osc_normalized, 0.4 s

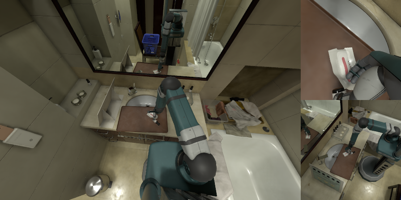R 458 204 808, -41 5 -91, 91 9 -41, 37, tips 21 16 125, 21 68 124, 4 68 124. Base. Head 8 55. Camera 11 184 1754, 57 8 -82, 14 -99 0

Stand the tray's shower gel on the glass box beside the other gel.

[0.003, -0.007, 0.074, 0.023, 0.032, -0.135, 0.72, 0.000, 0.000, 0.000, 0.000, -0.006, 0.000, -0.001, -0.011, 0.002, 0.000, 0.000, 0.000, 0.000, 0.000]
